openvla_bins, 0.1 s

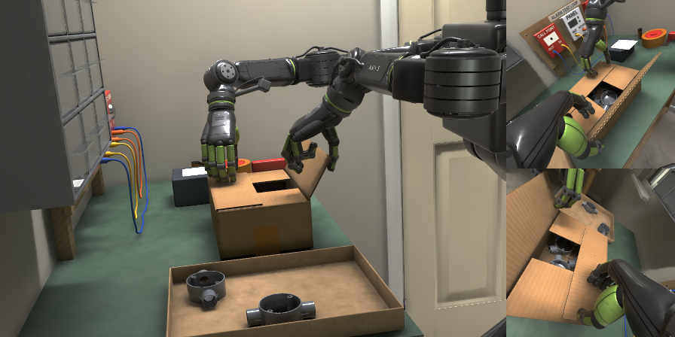R -47 5 1331, 13 93 35, -12 37 -92, 50, tips 15 14 124, 21 79 125, 4 79 125, -13 80 122, -27 82 109. L 122 -7 1170, 14 89 43, 96 0 -29, 48, tips 16 -15 125, 23 -78 125, 6 -78 125, -10 -40 66, -22 -39 60. Base. Camera 450, -8 -97 -24

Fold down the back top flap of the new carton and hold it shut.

128 128 128 128 128 128 138 128 128 128 128 128 128 128 128 128 128 128 128 128 128 128 118 124 126 128 129 128 128 127 128 128 128 128 128 128 128 128 128 128 128 128 128 128 128 128 128
